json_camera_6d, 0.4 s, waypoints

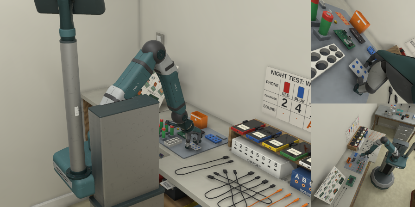R 187 215 1989, 4 94 35, 72 -27 64, 22, tips 16 21 107, 17 72 108, 6 44 69. Base. Camera 960, 0 -93 -38
{"arm": {"position": [0.187, 0.215, 1.989], "rotation": [-0.691, -0.228, 0.686, 0.722, -0.266, 0.638], "gripper": 0.022, "thumb": [0.016, 0.021, 0.107], "index": [0.017, 0.072, 0.108], "middle": [0.006, 0.044, 0.069]}, "base": [0.000, 0.000, 0.000]}

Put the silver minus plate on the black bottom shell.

{"arm": {"position": [0.188, 0.194, 1.980], "rotation": [-0.689, -0.226, 0.688, 0.723, -0.266, 0.637], "gripper": 0.019, "thumb": [0.016, 0.023, 0.105], "index": [0.016, 0.069, 0.107], "middle": [0.006, 0.044, 0.066]}, "base": [-0.001, 0.000, 0.000]}
